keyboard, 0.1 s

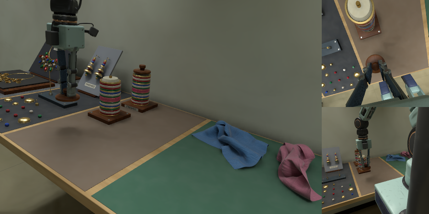R -259 223 715, 1 100 -1, 79 -1 -62, 24. Base. Camera 355, 3 34 94, 100 -9 0

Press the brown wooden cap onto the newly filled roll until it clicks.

> d11 r13 w14 x9
